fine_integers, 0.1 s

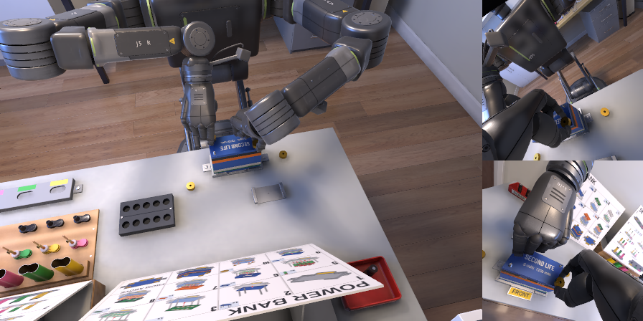R 415 -53 103, 0 1 -100, 98 -18 0, 7, tips 15 32 124, 16 62 125, 7 45 62, -11 43 56, -22 42 51. L 456 52 102, 0 -1 -100, 99 16 0, 7, tips 15 -32 124, 15 -62 125, 6 -45 62, -10 -43 56, -22 -42 51. Base. Camera 899 -52 669, -57 8 -82, 19 98 -3
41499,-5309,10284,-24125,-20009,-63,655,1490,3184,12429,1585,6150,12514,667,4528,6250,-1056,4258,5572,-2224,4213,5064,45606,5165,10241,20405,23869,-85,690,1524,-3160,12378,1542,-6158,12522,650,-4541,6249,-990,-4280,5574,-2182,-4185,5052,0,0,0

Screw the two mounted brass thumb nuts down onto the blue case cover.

41510,-5280,10277,-27051,-15884,62,0,1755,5015,11819,1820,4540,11953,665,4447,6306,-1078,4281,5558,-2182,4213,5049,45636,5214,10232,23909,20401,37,0,1620,-4625,11981,1774,-4574,11990,646,-4544,6242,-1003,-4306,5565,-2145,-4186,5044,1,4,3
